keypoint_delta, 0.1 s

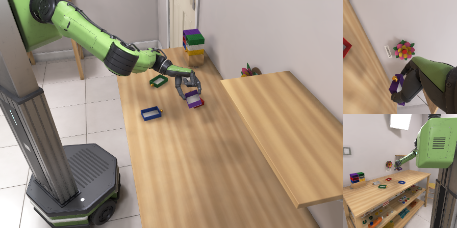R 78 734 986, 34 67 -67, 94 -32 15, 33, tips 15 13 124, 15 76 125, 6 45 64, -10 42 58. Base. Camera 895, 0 65 76, 100 1 0

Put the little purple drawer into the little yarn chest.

R489489535553484508520495521t499507499i501492499m500500500r500500500 B500500500
